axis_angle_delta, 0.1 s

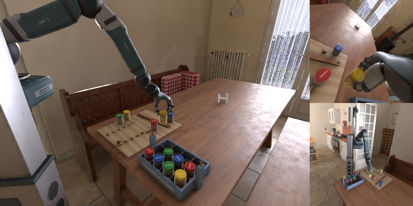R 264 -577 913, 0 0 -100, 31 -95 0, 39, tips 15 18 124, 24 73 126, 6 73 125. Base. Camera -525 -482 1303, 92 -6 -39, -7 -100 -2

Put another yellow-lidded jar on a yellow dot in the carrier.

position: -5.9 0.7 0.8; rotation: 0.05 0.09 -0.99 5.0; gripper: 2.5; thumb: 0.1 1.4 -0.3; index: -0.1 -0.9 -0.2; middle: 0.0 -0.6 -0.1
base: 0.0 0.0 0.0
